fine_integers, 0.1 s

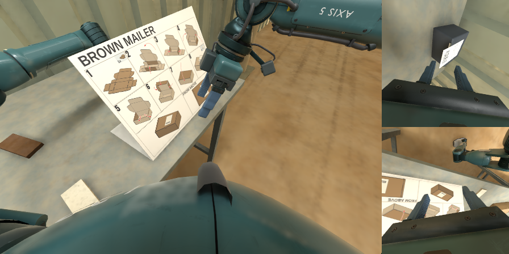R 399 9 997, -17 36 -92, -99 -10 14, 80. L 708 444 960, 69 49 -53, 28 50 82, 46. Base. Head 6 51. Camera 105 8 1257, 62 7 -78, 11 -99 0
39925,862,99734,-21498,20039,5613,7984,70770,44418,96012,8187,22109,10710,4607,0,0,0,1066,8914

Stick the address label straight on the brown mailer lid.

39928,859,99735,-21497,20039,5612,7984,71009,44550,95817,8183,22112,10711,4607,-15,2,2,1072,8903
